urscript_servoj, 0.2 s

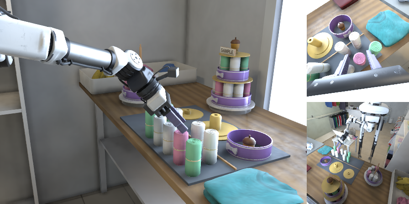R joints 112 104 -103 122 -126 50 69, 600 -424 131, 50 -44 -75, -65 -76 1, 51. Torso joints 646. Base. Camera 33 -964 449, 62 72 -31, 76 -65 0
servoj([1.9464, 1.8169, -1.7946, 2.1287, -2.1909, 0.8668, 1.2112])
rq_move(136)
set_torso([0.646])
set_base([0.000, 0.000, 0.0000])

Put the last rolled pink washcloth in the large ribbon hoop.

servoj([1.9382, 1.7805, -1.8225, 2.1246, -2.2438, 0.8710, 1.2286])
